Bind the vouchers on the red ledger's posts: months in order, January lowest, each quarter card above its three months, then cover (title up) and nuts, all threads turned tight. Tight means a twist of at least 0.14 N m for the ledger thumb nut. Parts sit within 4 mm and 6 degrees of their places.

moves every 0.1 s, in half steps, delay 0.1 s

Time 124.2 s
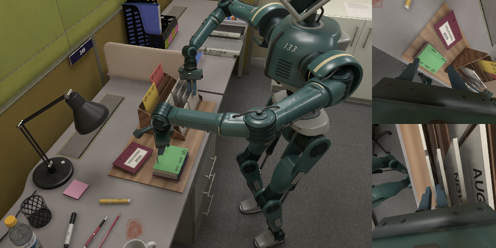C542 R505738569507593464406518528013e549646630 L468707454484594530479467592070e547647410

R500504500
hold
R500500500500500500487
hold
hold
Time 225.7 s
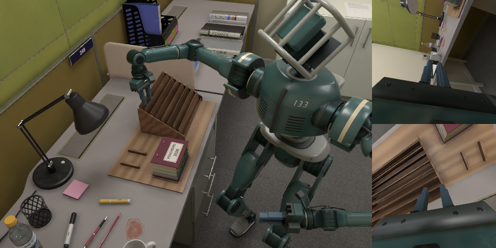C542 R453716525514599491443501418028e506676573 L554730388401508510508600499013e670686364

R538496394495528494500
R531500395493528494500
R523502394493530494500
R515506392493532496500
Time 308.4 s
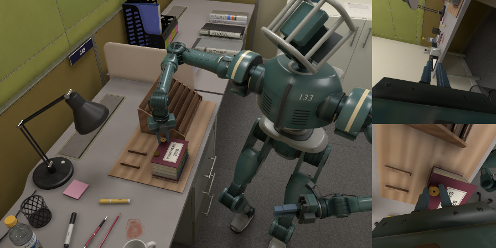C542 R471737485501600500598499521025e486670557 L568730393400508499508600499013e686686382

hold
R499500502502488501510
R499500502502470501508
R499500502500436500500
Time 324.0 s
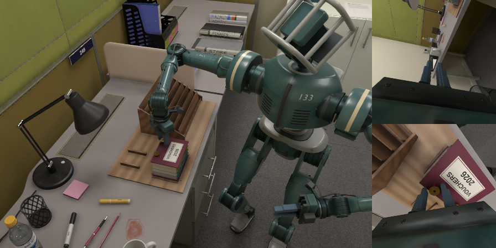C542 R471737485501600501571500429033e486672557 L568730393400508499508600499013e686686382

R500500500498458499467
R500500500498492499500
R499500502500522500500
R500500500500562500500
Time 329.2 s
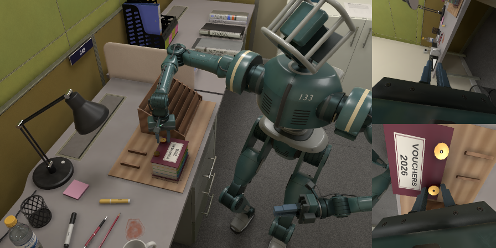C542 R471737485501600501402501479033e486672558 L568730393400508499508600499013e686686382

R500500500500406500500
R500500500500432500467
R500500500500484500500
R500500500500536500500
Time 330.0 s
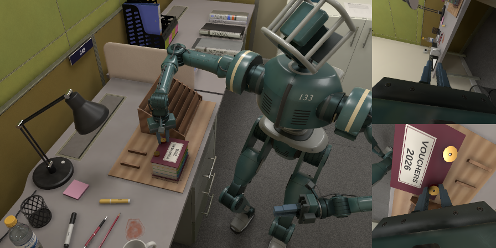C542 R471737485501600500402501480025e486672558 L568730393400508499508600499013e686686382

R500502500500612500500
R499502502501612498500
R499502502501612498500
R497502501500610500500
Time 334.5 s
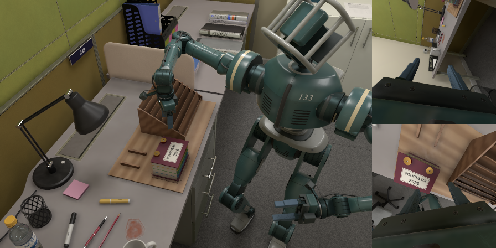C542 R476712489501600501464500593070e491660563 L568730393400508499508600499070e686686382

R500500500500500500500
hold
R500500500
hold
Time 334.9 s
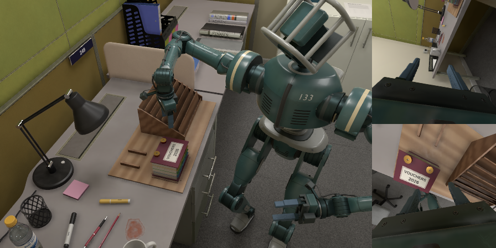C542 R476712490501600501462500593070e491660563 L568730393400508499508600499070e686686382

hold
hold
hold
hold
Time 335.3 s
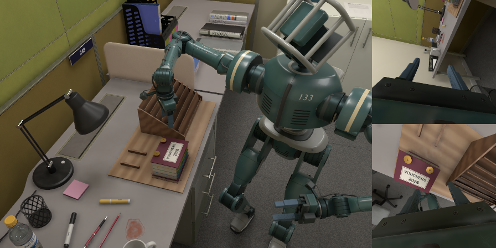C542 R476712490501600501462500593070e491660563 L568730393400508499508600499070e686686382

hold
hold
hold
hold
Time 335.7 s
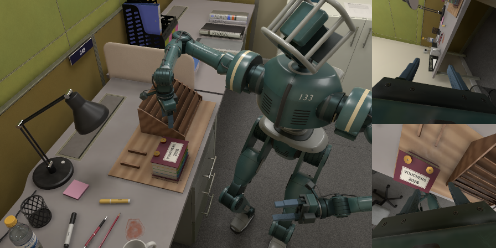C542 R476712490501600501462500593070e491660563 L568730393400508499508600499070e686686382

done
